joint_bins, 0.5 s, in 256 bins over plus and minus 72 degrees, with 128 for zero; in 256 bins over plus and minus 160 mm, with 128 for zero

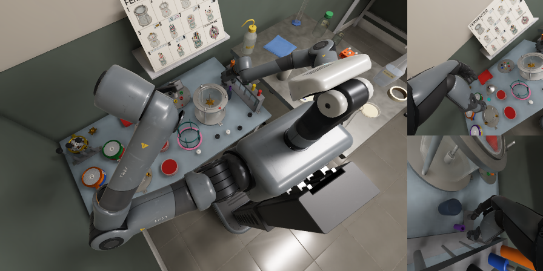R joints 61 60 -94 93 52 -30 5, 614 -230 76, 16 -37 -92, 53 81 -23, 16, tips 16 24 124, 25 69 125, 6 44 75, -13 40 67. L joints 16 87 52 138 110 -114 54, 332 299 606, 0 0 -100, -100 0 0, 59, tips 17 -9 124, 27 -84 125, 6 -85 125, -16 -86 121. Torso joints 779. Base. Camera 9 293 1043, 35 -19 -92, -51 -86 -2

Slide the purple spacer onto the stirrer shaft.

126 128 127 126 124 130 129 42 128 128 128 128 128 128 128 128 128 128 128 128 128 128 128 128 128 128 128 159 128 128 128 128 128 128 128 128 128 128 128 128 127 128 128 128
